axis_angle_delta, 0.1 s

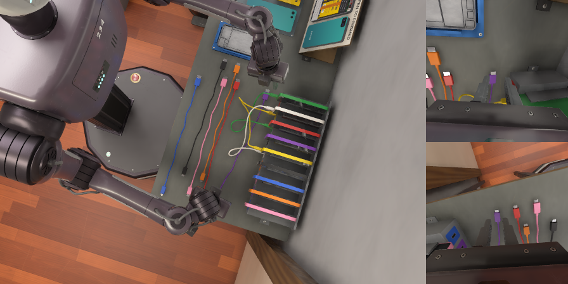R 439 -210 46, 10 9 -99, -98 15 -9, 21. L 491 182 60, 22 -14 -97, 97 0 23, 28. Base. Camera 428 -171 1334, -4 10 -99, 95 31 0

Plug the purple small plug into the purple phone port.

right position: -0.5 0.6 1.0; rotation: -0.94 -0.31 -0.11 11.8; gripper: 2.0
left position: 0.0 0.0 0.0
base: 0.0 0.0 0.0
